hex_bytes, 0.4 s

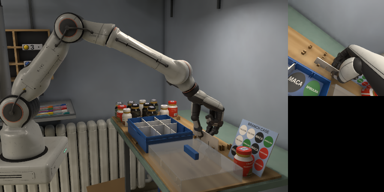R 245 382 1063, 0 100 0, 95 0 31, 16, tips 21 48 176, 34 85 178, 9 85 178, -14 58 94, -31 56 85. Base. Camera 446, 0 21 98, 100 1 0

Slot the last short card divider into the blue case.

800800800800800800F477FE83B8008007BC8018007BF800800800800800800800800800800
